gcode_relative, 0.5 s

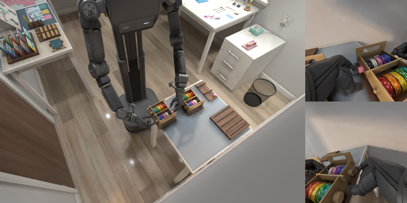R 479 -57 41, -12 86 -50, 99 14 0, 21, tips 12 16 104, 13 63 105, 6 36 62, -8 34 56, -18 33 50. L 454 102 43, 7 -57 -82, -99 -12 0, 16, tips 12 -19 104, 12 -59 106, 6 -36 62, -8 -34 55, -18 -33 50. Base. Camera 903 -245 986, -49 22 -84, 39 92 1

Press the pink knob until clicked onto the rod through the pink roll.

T1 G91 G1 X-1.1 Y5.0 Z0.3
T2 G91 G1 X0.4 Y-4.6 Z-0.6 A0.0 B0.0 C0.0 S20.9
